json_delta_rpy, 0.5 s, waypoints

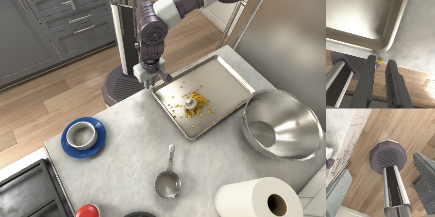R 476 -10 1265, 0 0 -100, 0 -100 0, 104. L 463 236 941, -1 0 -100, 72 -70 0, 17. Camera 875 312 1557, -46 0 -89, -16 98 8

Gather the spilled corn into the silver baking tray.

{"right": {"position": {"x": 0.1, "y": -0.2, "z": -0.4}, "rotation": {"roll": 0.1, "pitch": -0.1, "yaw": 0.0}}, "left": {"position": {"x": -4.3, "y": -4.5, "z": -25.5}, "rotation": {"roll": -0.1, "pitch": -0.2, "yaw": 0.0}, "grip": 0.07}}
